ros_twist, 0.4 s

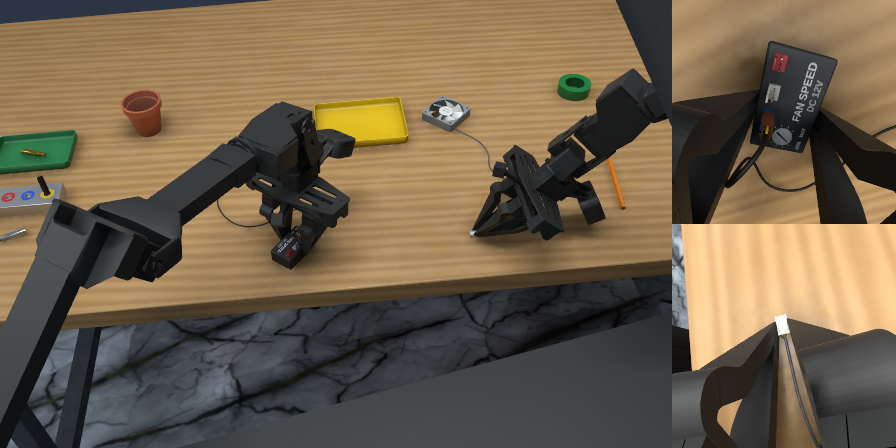R 397 -185 811, 13 63 -76, 98 -19 0, 8. L 455 71 812, -5 6 -100, 78 62 0, 34. Camera -244 165 1567, 68 -15 -72, -27 -96 -5

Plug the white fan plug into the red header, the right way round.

right_twist: {linear: {x: 0.001, y: 0.002, z: 0.001}, angular: {x: 0.01, y: -0.06, z: 0.08}}
right_gripper: {position: 0.000}
left_twist: {linear: {x: 0.001, y: -0.002, z: 0.007}, angular: {x: 0.00, y: -0.01, z: 0.04}}
left_gripper: {position: 0.024}
